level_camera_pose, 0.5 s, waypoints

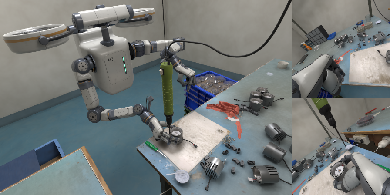R 77 572 570, 90 42 -12, -13 0 -99, 51, tips 16 14 124, 24 79 125, 6 80 125, -10 43 56, -22 42 51. L 171 458 782, 3 98 -18, -88 11 46, 0, tips 21 -44 80, 18 -47 124, 6 -44 75, -10 -40 66, -22 -39 60. Camera 614, -6 52 85, 99 11 0
R519643392590542488487500401051t500500500i500500500m500500500r500500500l500500500 L543615445503598482412511546000t500500500i500500500m500500500r500500500l500500500

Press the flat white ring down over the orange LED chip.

R517644386588542476474500403036t500509499i500496500m500496499
